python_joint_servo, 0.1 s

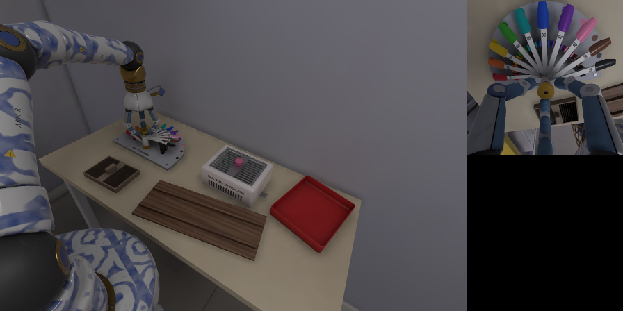R joints -77 55 -51 73 42 71 140, 428 431 844, 0 0 -100, -42 -91 0, 36, tips 0 -26 147, 22 13 147, -22 13 147. Torso joints 441. Base. Camera 150 -260 1323, 57 52 -64, 72 -69 9
arm.servo_j([-1.342, 0.960, -0.889, 1.273, 0.736, 1.238, 2.450])
arm.gripper.move(0.036)
arm.move_thumb(0.000, -0.026, 0.147)
arm.move_index(0.022, 0.013, 0.147)
arm.move_middle(-0.022, 0.013, 0.147)
torso.move(0.441)
base.move(0.000, 0.000, 0.000)

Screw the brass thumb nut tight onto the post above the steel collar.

arm.servo_j([-1.303, 0.927, -0.801, 1.274, 0.661, 1.206, 2.008])
arm.move_index(0.022, 0.013, 0.146)
arm.move_middle(-0.023, 0.013, 0.147)
